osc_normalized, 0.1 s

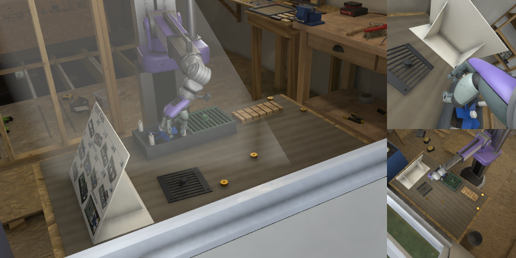R 744 -118 141, -3 -2 -100, 18 -98 2, 34, tips 15 23 122, 24 72 123, 6 73 123, -9 31 78, -18 32 69. Base. Camera 2049 -363 870, -85 20 -48, 27 96 -7

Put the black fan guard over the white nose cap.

[0.174, -0.020, -0.003, 0.010, -0.006, 0.127, 0.27, 0.000, 0.000, 0.000, 0.000, 0.000, 0.000, 0.000, 0.000, 0.000, 0.000, 0.000, 0.000, -0.001, 0.004, 0.007, 0.000, 0.000, 0.000]
